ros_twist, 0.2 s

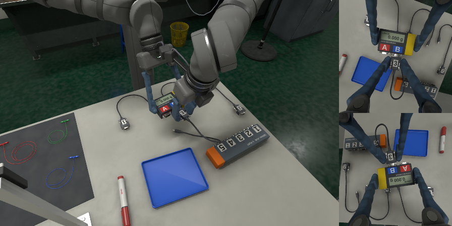R 580 128 129, 43 25 -87, 50 -87 0, 102. L 632 165 135, -23 -13 -97, -50 87 0, 29. Camera 981 93 568, -63 6 -78, 7 100 2

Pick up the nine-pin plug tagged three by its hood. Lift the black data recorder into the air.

right_twist: {linear: {x: 0.000, y: 0.000, z: 0.000}, angular: {x: 0.00, y: 0.00, z: 0.00}}
right_gripper: {position: 0.092}
left_twist: {linear: {x: 0.005, y: 0.005, z: -0.002}, angular: {x: 0.00, y: 0.00, z: 0.00}}
left_gripper: {position: 0.000}
